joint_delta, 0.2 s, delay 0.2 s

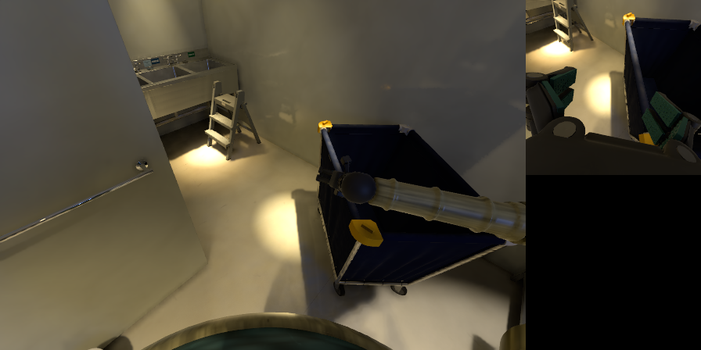R joints 70 72 99 135 25 74 95, 688 -331 228, 79 -14 -59, -30 -94 -18, 111. Torso joints 771. Base. Head -5 42. Camera 133 -8 766, 74 -6 -67, -9 -100 0

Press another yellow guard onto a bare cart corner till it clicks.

R500500500499501500500501 B405500501 E500500
